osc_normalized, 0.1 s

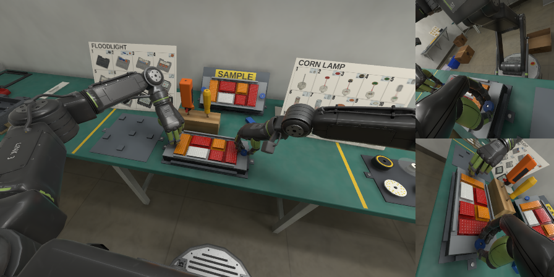R 471 -42 57, 0 -1 -100, 50 86 -1, 16, tips 13 32 124, 24 64 125, 6 61 125, -10 43 56, -22 41 51. L 468 238 56, -1 0 -100, 68 74 0, 17, tips 14 -30 124, 24 -64 125, 6 -61 125, -10 -43 56, -22 -42 51. Base. Head 12 48. Camera 101 17 513, 65 14 -75, 21 -98 0

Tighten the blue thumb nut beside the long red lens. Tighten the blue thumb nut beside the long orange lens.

[0.000, 0.003, 0.003, 0.000, 0.002, -0.082, 0.63, -0.007, -0.027, 0.003, 0.005, 0.020, 0.004, 0.000, 0.017, 0.003, 0.000, 0.000, 0.000, 0.000, 0.000, 0.000, -0.004, -0.003, 0.007, 0.001, -0.006, 0.156, 0.59, -0.004, 0.024, 0.003, 0.003, -0.022, 0.002, 0.000, -0.016, 0.003, 0.000, 0.000, 0.000, 0.000, 0.000, 0.000, 0.000, 0.000, 0.000, 0.000, 0.000]
